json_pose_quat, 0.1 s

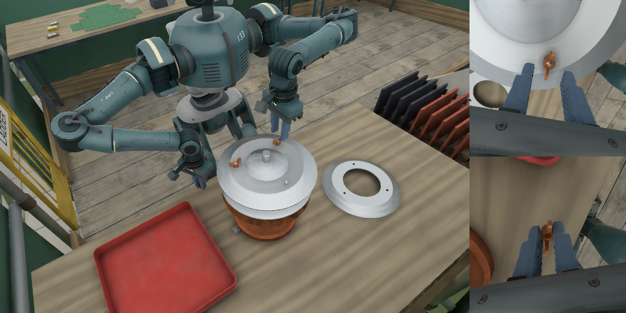R 297 -245 75, 0 1 -100, -88 -47 0, 14. L 436 -24 303, 0 -1 -100, -100 -1 0, 32. Base. Camera 871 -412 829, -60 33 -73, 54 84 -7
{"right": {"position": [0.297, -0.245, 0.075], "rotation": [0.002, -0.857, 0.516, 0.001], "gripper": 0.014}, "left": {"position": [0.436, -0.024, 0.303], "rotation": [0.004, 0.709, -0.705, 0.006], "gripper": 0.032}, "base": [0.000, 0.000, 0.000]}

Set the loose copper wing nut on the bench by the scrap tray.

{"right": {"position": [0.297, -0.245, 0.029], "rotation": [0.002, -0.829, 0.560, 0.001], "gripper": 0.000}}
